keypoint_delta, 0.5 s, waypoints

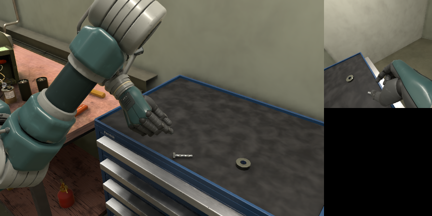R 14 427 634, 75 66 7, 7 3 -100, 11, tips 15 29 124, 15 64 125, 6 44 75, -10 40 66, -21 39 60. Camera 529, 0 51 86, 100 1 0

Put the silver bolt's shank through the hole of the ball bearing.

R545538499444549493442548484t500500500i499501501m500500500r500500500l500500500
